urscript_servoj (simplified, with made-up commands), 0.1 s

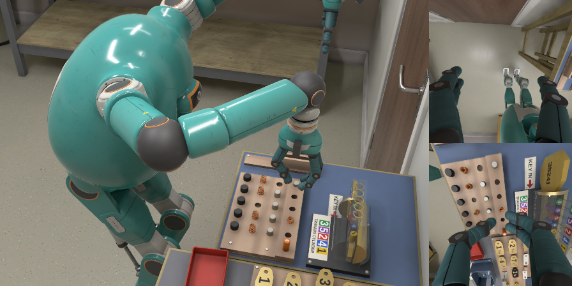R joints 134 85 -95 105 113 -92 51, 473 -288 126, 1 -1 -100, 100 -9 1, 15, tips 0 -16 146, 12 16 147, -12 16 147. L joints 129 72 -75 91 -67 106 -38, 495 223 203, 0 0 -100, 0 -100 0, 126, tips 0 75 145, 12 -74 147, -12 -74 147. Torso joints 415. Base. Camera 492 -1180 974, -17 74 -65, 98 22 0
right: servoj([2.3306, 1.4895, -1.6521, 1.8296, 1.9651, -1.6021, 0.8853])
right: rq_move(225)
right: set_thumb([0.000, -0.016, 0.146])
right: set_index([0.012, 0.016, 0.147])
right: set_middle([-0.012, 0.016, 0.147])
left: servoj([2.2549, 1.2549, -1.3139, 1.5904, -1.1625, 1.8565, -0.6674])
left: rq_move(0)
left: set_thumb([0.000, 0.075, 0.145])
left: set_index([0.012, -0.074, 0.147])
left: set_middle([-0.012, -0.074, 0.147])
set_torso([0.415])
set_base([0.000, 0.000, 0.0000])

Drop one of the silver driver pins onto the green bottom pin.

right: servoj([2.3108, 1.5139, -1.7002, 1.9812, 1.9506, -1.5078, 0.9453])
right: set_thumb([0.000, -0.017, 0.146])
left: servoj([2.2534, 1.2548, -1.3146, 1.5911, -1.1632, 1.8553, -0.6676])
